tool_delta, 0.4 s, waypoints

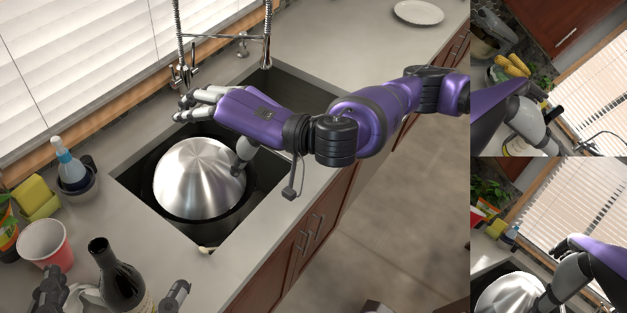R -68 709 664, -50 80 32, -68 -60 43, 168, tips 26 -19 216, 37 182 218, 7 183 219, -22 184 213, -49 181 180. L -187 578 236, 9 6 99, 100 1 -10, 168, tips 26 18 216, 37 -182 218, 7 -183 219, -22 -184 213, -49 -181 180. Camera 1076, 0 75 66, 100 0 0

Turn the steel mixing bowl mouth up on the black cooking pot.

R500500540489501499500t500500500i500500500m500500500r500500500l500500500 L501500500500500500500
